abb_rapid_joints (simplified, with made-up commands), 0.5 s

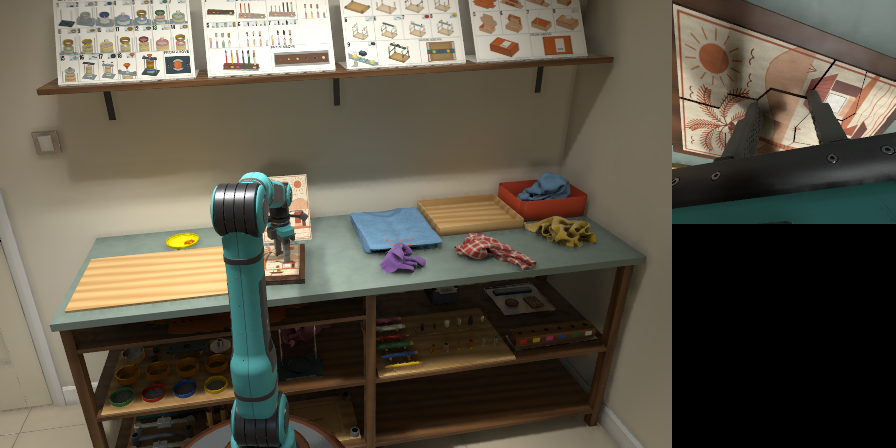R joints -26 -2 115 0 67 -126, 556 243 38, 0 0 -100, -46 -89 0, 49. Base. Camera -784 -725 905, 79 45 -42, 48 -88 -3
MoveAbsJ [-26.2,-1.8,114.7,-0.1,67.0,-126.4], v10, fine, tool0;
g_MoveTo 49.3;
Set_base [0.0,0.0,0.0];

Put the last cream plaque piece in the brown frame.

MoveAbsJ [-26.1,-1.9,114.8,-0.1,67.1,-126.9], v10, fine, tool0;
g_MoveTo 62.3;
Set_base [-0.1,0.1,0.0];
